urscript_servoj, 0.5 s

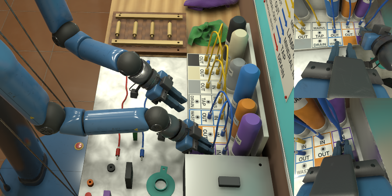R joints -3 11 85 -7 -46 9, 673 -203 56, 76 -5 -65, -6 -100 0, 11. L joints -38 11 97 -21 -63 26, 578 -81 129, 74 -18 -64, -24 -97 0, 24. Torso joints 742. Base. Camera 529 -812 1111, -5 61 -79, 100 6 -2
servoj([-0.0552, 0.1889, 1.4803, -0.1211, -0.8109, 0.1555]) # right
rq_move(224) # right
servoj([-0.6592, 0.1952, 1.6998, -0.3605, -1.0968, 0.4475]) # left
rq_move(190) # left
set_torso([0.742])
set_base([0.000, 0.000, 0.0000])

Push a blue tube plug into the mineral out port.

servoj([-0.0556, 0.1847, 1.4875, -0.1203, -0.8147, 0.1558]) # right
rq_move(189) # right
servoj([-0.6537, 0.1922, 1.7067, -0.3463, -1.1040, 0.4288]) # left
set_base([0.000, 0.000, -0.0004])
